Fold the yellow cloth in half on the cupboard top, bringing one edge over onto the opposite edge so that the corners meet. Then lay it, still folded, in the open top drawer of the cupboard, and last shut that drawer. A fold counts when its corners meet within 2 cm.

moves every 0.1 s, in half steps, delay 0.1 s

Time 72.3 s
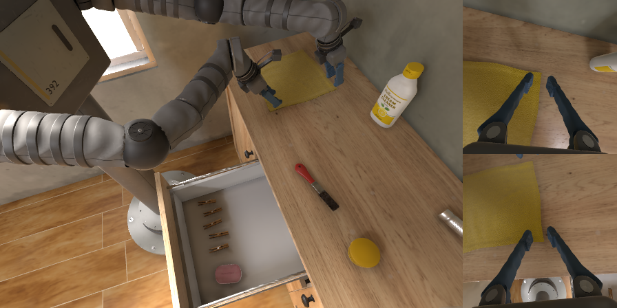C558 R519653399550585518534500406033e446589315 L573654419535593512534500406031e471591439

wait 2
R500508500 L502510502
R500520498502502500500 L504520501
R498536498 L506536501502498500500
R498548498502504500500 L506548501
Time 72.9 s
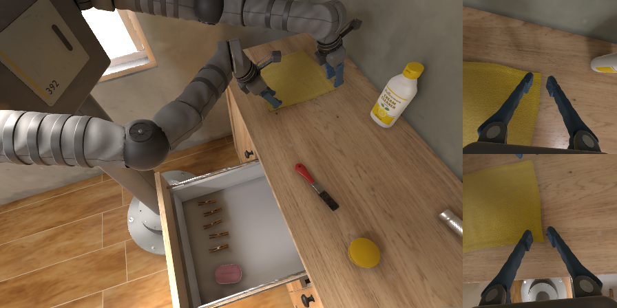C558 R519656399550585518533500406033e445591315 L573656419535593513534500406031e471592437

R498548498 L506548499
R498540498 L505540503
R498526498 L504526501
R498514498
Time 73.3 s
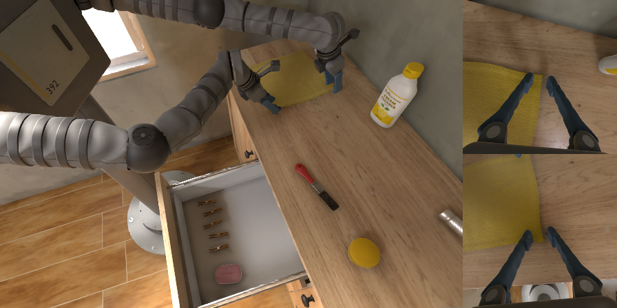C558 R518663399550585518532501405033e444595316 L574663419535593513535500406031e471592433

hold
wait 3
R500502500 L500502500
R500504500 L500506500
R500506500 L500508500
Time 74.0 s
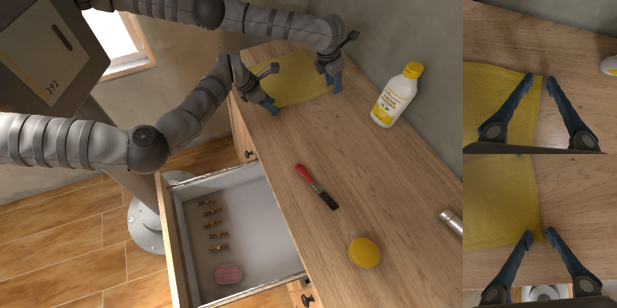C558 R518663399550585518532501405033e444595316 L574664419535593513535500406031e471592432

R500508500 L500510500
R500508500 L500510500
R500508502500500500490 L498510500500500500493
R499508504 L498510502
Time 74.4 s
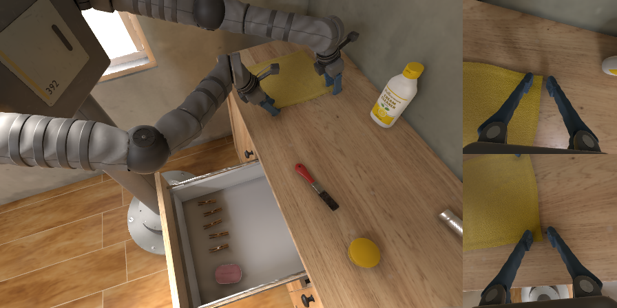C558 R518664399550585518532501405033e444596316 L574665419535593514535501406031e471592431

R497506507500500500482 L497510505500500500485
R497506508 L497508507
R495506511498500500476 L495508511498500500478
R497506508 L495506509498500500500
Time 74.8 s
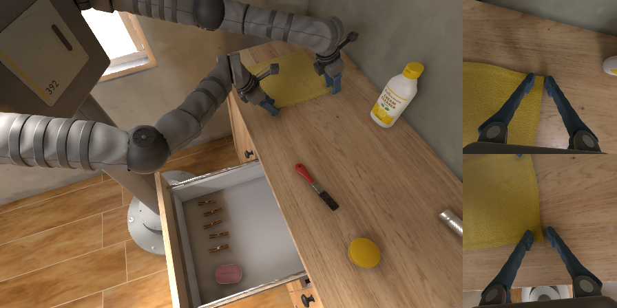C558 R518665400550585518532501405008e444596317 L574665420535593514535501406008e471593433

R497504508498500500495 L495508511498500500495
R495504511 L495508511
R497504508 L495508511
R497506507
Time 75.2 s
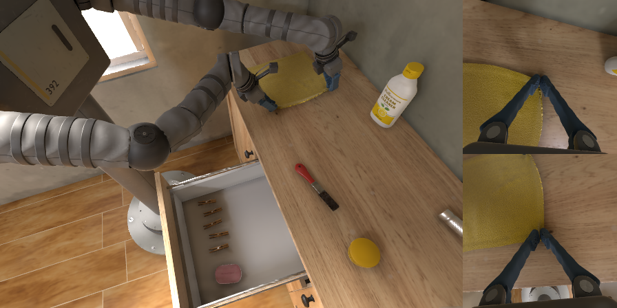C558 R517665401550585517532500405002e444596319 L574665421536593513534500406001e471594435

hold
hold
hold
R497490496 L496492501
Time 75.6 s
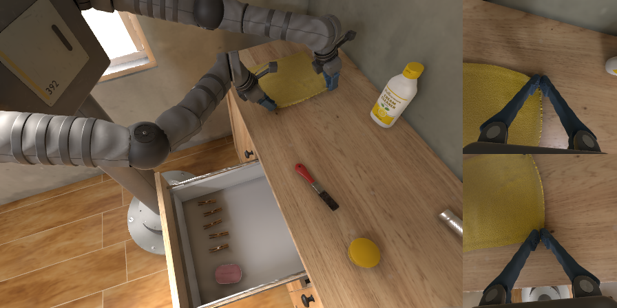C558 R517665402550585517532500405002e443596319 L573665421536593513534500406001e470594436

R494470489 L495472493502500502500
R490440475500502500500 L491444479
R486416462 L487418464
R482408448 L480410448
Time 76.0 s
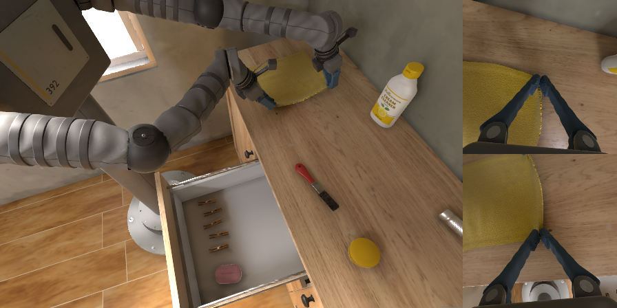C558 R516658399551585517532500405002e445593314 L572658419535593513534500406001e471594438

R479414436 L477414439
R479430436e507460422 L477430439
R480448446500500502500 L480446448
R487466466 L487468466
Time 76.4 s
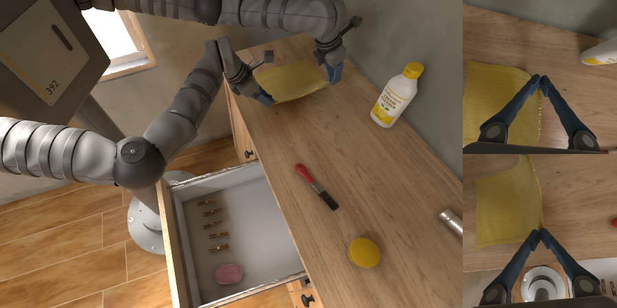C558 R512646389551584517532500405002e446587302 L569646410535593513534500406001e471592438

hold
hold
hold
hold
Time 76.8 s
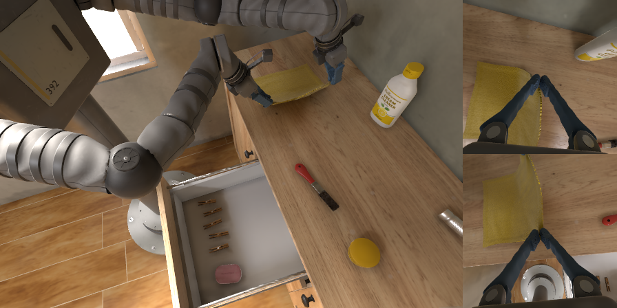C558 R511643387550585517532500405002e446586299 L568644407535593513535501406001e471592437

hold
hold
hold
hold
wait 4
